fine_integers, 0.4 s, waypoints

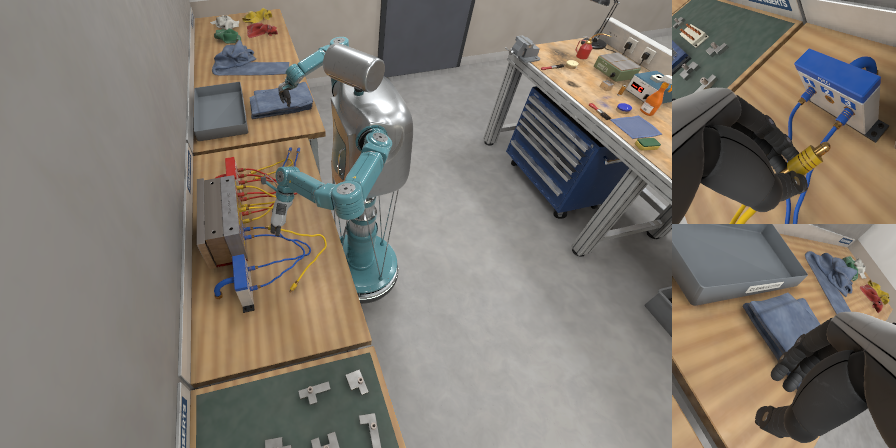R 274 -504 237, 0 0 -100, 35 -94 0, 28, tips 15 26 124, 21 68 125, 4 68 125. L 449 312 220, 17 -23 -96, -30 -94 17, 10, tips 15 -34 124, 21 -60 125, 5 -58 126. Base. Camera 427 1254 1305, -14 -63 -76, -97 24 -2
27418,-50379,23675,-30929,-5510,56,2773,1520,2551,12435,2140,6844,12507,400,6804,12504,44875,31152,21990,28861,-4241,3048,985,1500,-3438,12374,2093,-6001,12536,476,-5846,12573,0,0,0

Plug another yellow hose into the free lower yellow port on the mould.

27422,-50393,23725,-30919,-5510,38,2770,1532,2552,12418,2145,6864,12511,402,6824,12511,48251,25836,14616,29746,-852,1576,0,1996,-7301,10374,1955,-3273,11211,497,-4400,11873,3,-3,0
